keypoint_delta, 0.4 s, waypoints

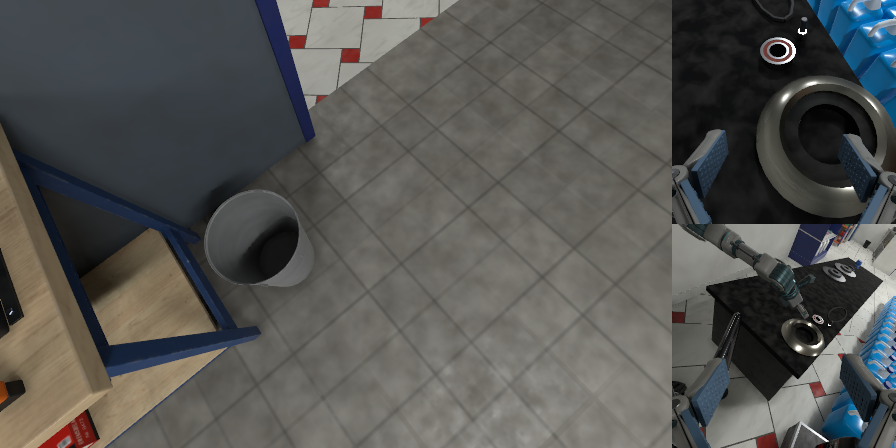R -1385 449 1290, -51 35 -79, -84 -40 37, 96. L -1755 714 917, -75 66 -6, -8 0 100, 96. Base. Camera 842, -10 95 30, 99 10 0

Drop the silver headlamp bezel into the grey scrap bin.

R499502500501500499501500499 L491521498501501499501500499 B500500500
